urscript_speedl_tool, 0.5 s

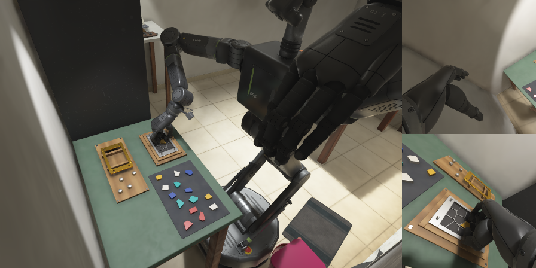R -131 736 799, -3 100 -1, -85 -3 -52, 11, tips 18 28 106, 18 64 108, 6 44 65, -10 42 58, -22 41 52. L 133 178 231, 0 100 0, 85 0 52, 96, tips 15 12 123, 21 -106 124, 4 -106 125, -13 -107 122, -28 -104 102. Base. Camera 756, 4 65 76, 100 -6 0

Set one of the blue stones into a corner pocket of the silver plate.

speedl(in_tool([0.169, 0.055, -0.034, 0.00, 0.01, -0.12]), a=5) # right
rq_move(218) # right
set_thumb([-0.002, -0.003, -0.001]) # right
set_index([-0.002, 0.004, -0.002]) # right
set_middle([0.000, -0.002, 0.015]) # right
set_ring([0.000, -0.002, 0.009]) # right
set_little([-0.001, -0.002, 0.012]) # right
speedl(in_tool([0.000, 0.000, 0.000, 0.00, 0.00, 0.00]), a=5) # left
rq_move(0) # left
set_thumb([0.000, 0.000, 0.000]) # left
set_index([0.000, 0.000, 0.000]) # left
set_middle([0.000, 0.000, 0.000]) # left
set_ring([0.000, 0.000, 0.000]) # left
set_little([0.000, 0.000, 0.000]) # left
set_base([0.000, 0.000, 0.000])
